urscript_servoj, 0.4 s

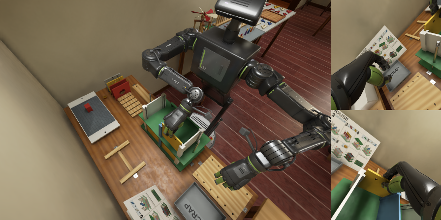R joints 92 2 -93 96 43 -94 100, 501 95 284, 20 1 -98, 98 -10 20, 0, tips 14 40 124, 23 53 126, 6 55 125, -10 43 56, -22 41 51. L joints 80 78 -71 103 86 -62 7, 492 372 307, 0 -1 -100, -95 32 -1, 21, tips 15 -29 124, 24 -64 126, 7 -65 125, -10 -41 66, -22 -39 60. Torso joints 457. Base. Camera 760 285 939, -42 -39 -82, -72 70 4
servoj([1.6022, 0.0280, -1.6241, 1.6733, 0.7558, -1.6353, 1.7491]) # right
rq_move(255) # right
set_thumb([0.014, 0.040, 0.124]) # right
set_index([0.023, 0.053, 0.126]) # right
set_middle([0.006, 0.055, 0.125]) # right
set_ring([-0.010, 0.043, 0.056]) # right
set_little([-0.022, 0.041, 0.051]) # right
servoj([1.4032, 1.3582, -1.2413, 1.8055, 1.5038, -1.0895, 0.1297]) # left
rq_move(200) # left
set_thumb([0.015, -0.029, 0.124]) # left
set_index([0.024, -0.064, 0.126]) # left
set_middle([0.007, -0.065, 0.125]) # left
set_ring([-0.010, -0.041, 0.066]) # left
set_little([-0.022, -0.039, 0.060]) # left
set_torso([0.457])
set_base([0.000, 0.000, 0.0000])

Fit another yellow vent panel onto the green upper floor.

servoj([1.5477, 0.0281, -1.6449, 1.6705, 0.6988, -1.6237, 1.7627]) # right
rq_move(254) # right
set_thumb([0.016, 0.053, 0.119]) # right
set_index([0.021, 0.045, 0.122]) # right
set_middle([0.005, 0.048, 0.122]) # right
set_ring([-0.010, 0.043, 0.055]) # right
set_little([-0.021, 0.041, 0.052]) # right
servoj([1.4056, 1.3576, -1.2398, 1.8050, 1.5051, -1.0931, 0.1296]) # left
set_thumb([0.015, -0.028, 0.124]) # left
set_index([0.024, -0.065, 0.126]) # left
set_little([-0.021, -0.039, 0.059]) # left
set_torso([0.456])
